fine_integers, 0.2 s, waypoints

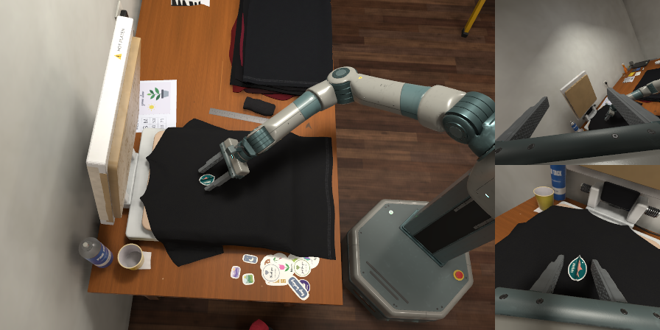R 597 -722 94, 69 -28 -67, -38 -92 0, 60. L 499 12 796, 14 -99 -7, -92 -10 -38, 128. Camera 905 -225 1516, -29 -28 -91, -74 67 3
59724,-72169,9373,26811,-5326,11937,6025,49890,1218,79592,11650,-15094,15388,12800

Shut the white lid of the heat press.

59465,-72044,12866,26786,-5632,11923,9335,49905,1204,79586,11642,-15095,15402,12800
